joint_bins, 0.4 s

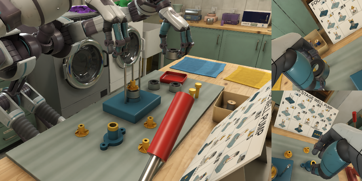R joints 154 54 -81 114 -102 112 -96, 678 -265 1181, 2 -1 -100, 83 -55 2, 25, tips 21 35 153, 34 80 154, 9 81 155. L joints 146 27 -84 91 80 -81 51, 820 -24 1128, -1 0 -100, -97 25 1, 50, tips 22 -22 153, 34 -93 155, 9 -92 155. Torso joints 270. Camera 989 -890 1374, -32 84 -44, 93 36 1

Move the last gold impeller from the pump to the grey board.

123 112 132 126 130 108 110 53 128 128 128 128 128 128 128 128 128 114 140 124 112 123 145 101 75 128 128 128 128 128 128 128 128 128 128
